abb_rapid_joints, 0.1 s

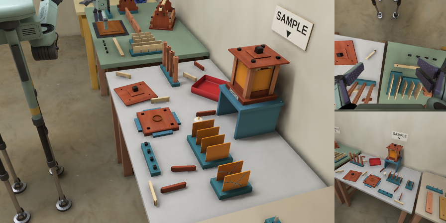R joints -75 113 51 116 -130 -110 -57, 539 39 261, 0 0 -100, 0 100 0, 120. Torso joints 583. Base. Camera 125 -1529 859, 37 72 -59, 89 -45 2
MoveAbsJ [-74.8,113.4,51.4,116.4,-130.3,-109.6,-57.2], vmax, fine, tool0;
g_MoveTo 119.9;
Set_torso [583.0];
Set_base [0.0,0.0,0.0];

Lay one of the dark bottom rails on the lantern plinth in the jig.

MoveAbsJ [-74.6,113.5,51.5,116.4,-130.4,-109.6,-57.3], vmax, fine, tool0;
Set_base [3.2,-5.2,-0.2];
